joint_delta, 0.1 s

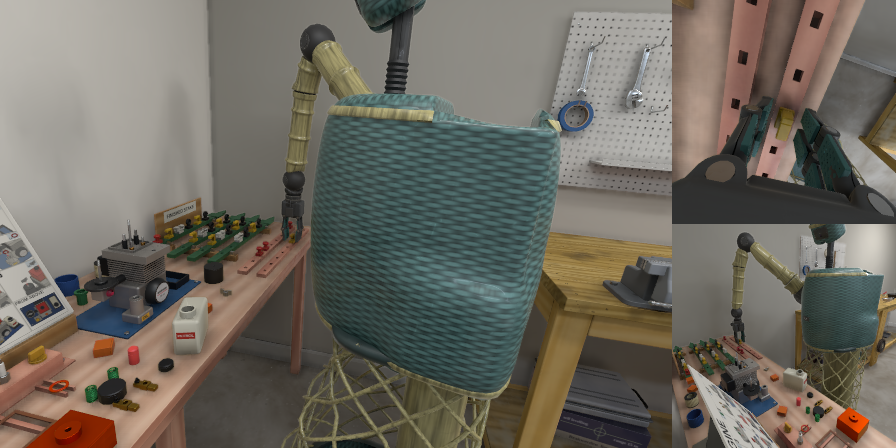R joints 138 17 -20 125 4 -10 48, 531 -453 43, 0 -1 -100, -98 -21 0, 40. Torso joints 652. Base. Camera -151 749 529, 36 -88 -29, -91 -40 7

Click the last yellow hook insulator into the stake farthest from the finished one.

R500501500500500500500460
